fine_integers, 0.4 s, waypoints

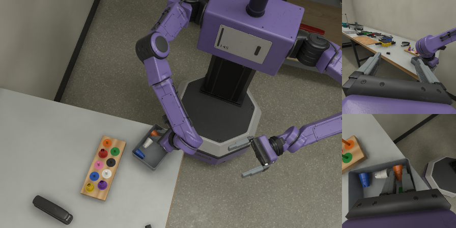R 511 -176 25, -19 -59 -79, -95 31 0, 20. L 550 125 176, 68 -73 -7, -73 -68 -5, 94. Camera 1102 -16 1530, -42 -9 -90, -35 93 7
51114,-17636,2461,14931,-20694,5194,1990,55036,12542,17558,17992,-8353,17118,9400

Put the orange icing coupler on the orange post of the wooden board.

51294,-17787,6883,15145,-21169,4802,1408,55039,12538,17564,17992,-8351,17116,9400
